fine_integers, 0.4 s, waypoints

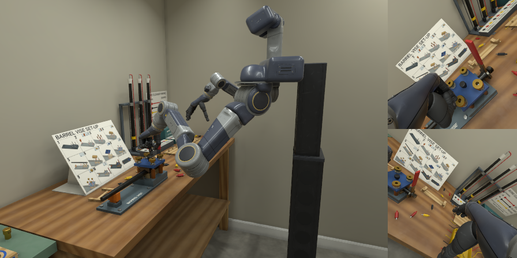R 442 -184 275, 0 0 -100, 100 0 0, 96, tips 15 -12 123, 21 106 124, 4 106 125, -13 107 122, -28 104 102. L 542 150 165, 0 0 -100, -98 18 0, 0, tips 21 -44 82, 17 -49 125, 6 -43 74, -10 -40 66, -22 -39 59. Base. Camera -58 1121 501, 37 -91 -20, -93 -37 -2
44243,-18383,27521,22224,22177,-21,9600,1495,-1204,12306,2111,10566,12424,395,10634,12532,-1254,10669,12162,-2814,10437,10222,54240,15001,16502,-20084,24125,62,0,2077,-4396,8172,1706,-4929,12498,604,-4345,7411,-1019,-4011,6644,-2229,-3917,5936,0,0,0

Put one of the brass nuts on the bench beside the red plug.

44235,-18381,27518,22223,22179,-21,9600,1492,-1200,12307,2113,10562,12425,393,10631,12533,-1256,10666,12164,-2815,10434,10224,54241,14995,16522,-20089,24119,50,6553,1508,976,12363,1535,-10610,12304,605,-4345,7403,-1018,-4012,6634,-2129,-3917,5936,-12,10,1
